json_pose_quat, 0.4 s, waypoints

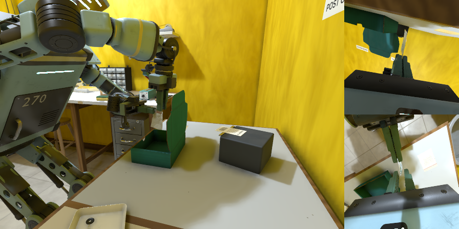R 569 55 869, -9 4 -99, 33 94 1, 16. L 527 68 850, 94 -34 -1, 34 94 0, 2. Base. Camera 763 -614 1028, -22 94 -26, 97 22 0
{"right": {"position": [0.569, 0.055, 0.869], "rotation": [0.049, -0.166, -0.985, -0.012], "gripper": 0.016}, "left": {"position": [0.527, 0.068, 0.850], "rotation": [0.693, 0.124, 0.700, -0.121], "gripper": 0.002}, "base": [0.000, 0.000, 0.000]}

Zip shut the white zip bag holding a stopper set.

{"right": {"position": [0.563, 0.057, 0.866], "rotation": [0.033, -0.166, -0.986, -0.009]}, "left": {"position": [0.527, 0.068, 0.849], "gripper": 0.000}}
